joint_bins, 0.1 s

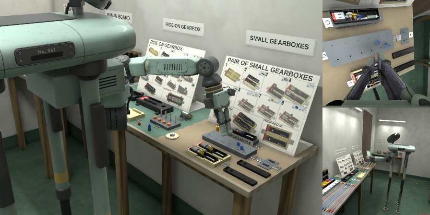R joints -56 95 79 122 75 76 -55, 641 -121 83, 6 -35 -94, -21 -92 33, 6. Torso joints 609. Base. Camera -261 -836 628, 59 71 -37, 77 -64 -1

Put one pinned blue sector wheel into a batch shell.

127 128 129 128 128 121 104 17 128 128 128 128
